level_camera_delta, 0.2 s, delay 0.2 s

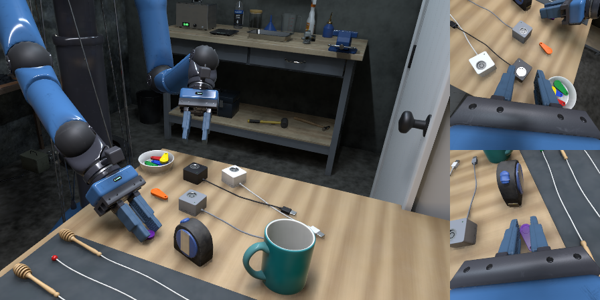R -123 442 539, 68 60 -42, -53 0 -85, 21. L -56 368 801, -5 68 -73, -100 0 7, 36. Camera 462, 2 45 89, 100 -5 0

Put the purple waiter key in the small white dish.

R500487503500499500489 L500500500
